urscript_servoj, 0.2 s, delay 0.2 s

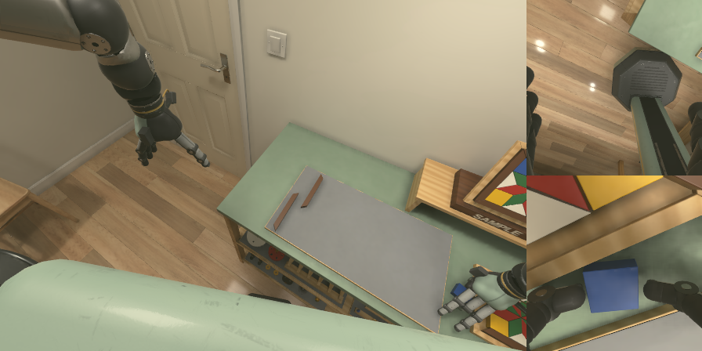R joints 54 89 -95 98 -50 -3 -42, 303 -557 10, -3 3 -100, -74 67 4, 45, tips 0 -32 129, 23 102 129, 0 30 131, -23 102 129. L joints -31 134 33 127 -61 25 -112, 427 286 321, 0 0 -100, 0 -100 0, 126, tips 0 76 145, 23 -74 147, 0 -74 147, -23 -74 147. Torso joints 866. Base. Camera 125 11 732, 57 10 -82, 17 -99 0
servoj([0.9399, 1.5568, -1.6614, 1.7060, -0.8747, -0.0609, -0.7248]) # right
rq_move(165) # right
set_thumb([0.000, -0.032, 0.129]) # right
set_index([0.023, 0.102, 0.129]) # right
set_middle([0.000, 0.030, 0.131]) # right
set_ring([-0.023, 0.102, 0.129]) # right
servoj([-0.5404, 2.3446, 0.5784, 2.2250, -1.0643, 0.4305, -1.9479]) # left
rq_move(0) # left
set_thumb([0.000, 0.076, 0.145]) # left
set_index([0.023, -0.074, 0.147]) # left
set_middle([0.000, -0.074, 0.147]) # left
set_ring([-0.023, -0.074, 0.147]) # left
set_torso([0.866])
set_base([0.000, 0.000, 0.0000])

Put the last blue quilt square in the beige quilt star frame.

servoj([0.9404, 1.5593, -1.6606, 1.7118, -0.8759, -0.0631, -0.7222]) # right
rq_move(184) # right
set_thumb([0.000, -0.026, 0.129]) # right
set_index([0.023, 0.103, 0.129]) # right
set_middle([0.000, 0.026, 0.131]) # right
set_ring([-0.023, 0.103, 0.129]) # right
set_base([0.000, 0.000, 0.0002])
